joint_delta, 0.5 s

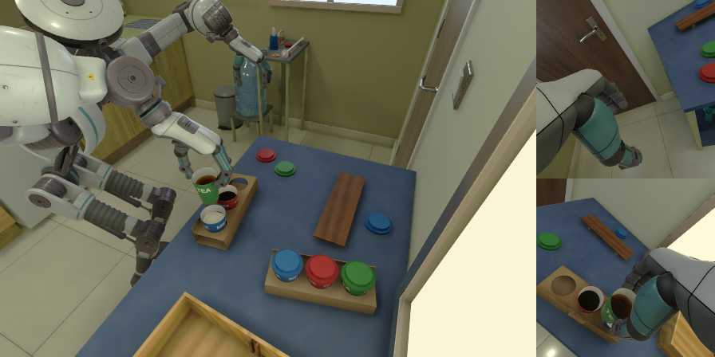R joints 46 129 0 135 95 -52 61, 548 -360 190, -7 0 -100, 98 -18 -6, 55, tips 22 19 153, 30 95 154, 6 95 154. L joints 148 68 -92 132 77 -78 57, 619 225 165, 0 1 -100, -99 16 0, 80, tips 21 -7 153, 30 -108 155, 6 -108 154. Torso joints 282. Camera 725 -859 631, -4 74 -67, 100 3 -3

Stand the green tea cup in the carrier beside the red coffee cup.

R309547687485475541576486t501508499i500494499m500498500 L499500499500499502501501t500501500i500500500m500500500 T501
